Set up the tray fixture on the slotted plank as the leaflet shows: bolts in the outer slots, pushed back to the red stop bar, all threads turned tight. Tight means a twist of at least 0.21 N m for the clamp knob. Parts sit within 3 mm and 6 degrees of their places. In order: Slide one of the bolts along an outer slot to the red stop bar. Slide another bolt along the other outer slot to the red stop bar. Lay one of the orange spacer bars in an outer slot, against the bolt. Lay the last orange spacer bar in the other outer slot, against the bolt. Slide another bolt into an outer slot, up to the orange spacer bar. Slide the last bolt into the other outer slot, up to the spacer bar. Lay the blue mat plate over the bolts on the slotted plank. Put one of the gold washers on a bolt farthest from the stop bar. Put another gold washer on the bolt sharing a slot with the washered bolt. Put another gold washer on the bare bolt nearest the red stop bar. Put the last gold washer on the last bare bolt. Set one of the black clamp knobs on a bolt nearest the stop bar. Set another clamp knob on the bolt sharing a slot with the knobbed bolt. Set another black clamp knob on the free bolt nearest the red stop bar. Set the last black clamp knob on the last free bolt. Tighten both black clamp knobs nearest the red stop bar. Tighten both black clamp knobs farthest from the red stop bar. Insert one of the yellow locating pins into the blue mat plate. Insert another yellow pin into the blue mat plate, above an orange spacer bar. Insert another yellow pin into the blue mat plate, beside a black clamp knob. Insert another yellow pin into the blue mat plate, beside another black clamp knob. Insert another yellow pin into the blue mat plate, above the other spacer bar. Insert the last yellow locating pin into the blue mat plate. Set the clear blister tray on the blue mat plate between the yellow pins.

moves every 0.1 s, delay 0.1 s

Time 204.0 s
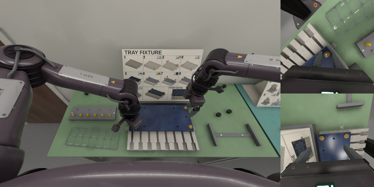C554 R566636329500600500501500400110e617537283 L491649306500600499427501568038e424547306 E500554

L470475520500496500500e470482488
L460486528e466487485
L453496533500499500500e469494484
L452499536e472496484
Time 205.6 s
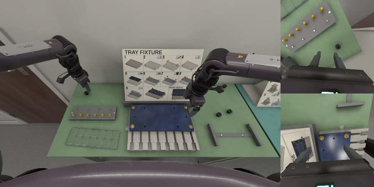C554 R567635329500600500501500400110e617537283 L414642363501600500421501561043e404543296 E500554

L484527511500491501500e521530513
L493530503500491501500
L498526500501493501500
L501516498501496500500
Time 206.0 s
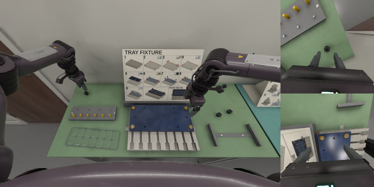C554 R567636329500600500501500400110e617537283 L407654368500600499414501552043e410554300 E500554

hold
hold
hold
hold
hold
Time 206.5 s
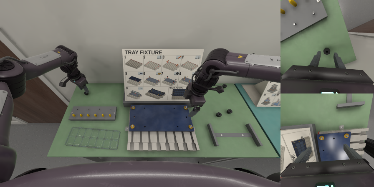C554 R567636329500600500501500400110e617537283 L407656369500600500413500550043e410555300 E500554

L501499498
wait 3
L501510497
L501521496
L501519496
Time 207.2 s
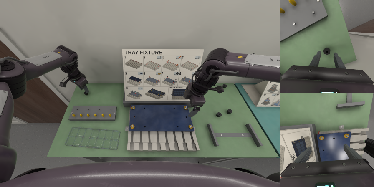C554 R567636329500600500501500400110e617537283 L407660368500600500413500550043e412558300 E500554

L500510498500499500460
L500504498501499500460
L500501497500500500460
hold
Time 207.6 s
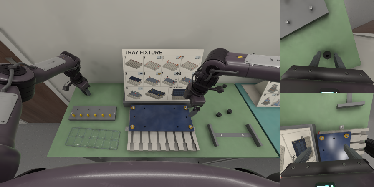C554 R567636329500600500501500400110e617537283 L407664368500600500413500549043e413560300 E500554

L501499498500500500460
hold
hold
hold
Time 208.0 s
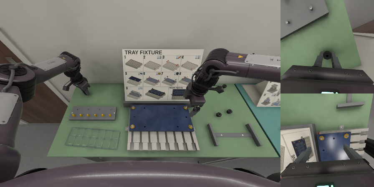C554 R567636329500600500501500400110e617537283 L407664368500600499413501549026e413560301 E500554

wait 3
L500484497
L500468497
L501460497
L505460496
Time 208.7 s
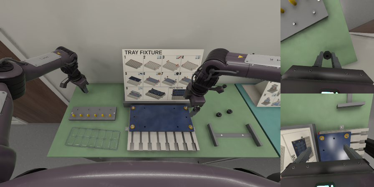C554 R567636329500600500501500400110e617537283 L408653368500600500413500549026e408553298 E500554

L515464492e493477497
L528471487
L541482482
L550492479
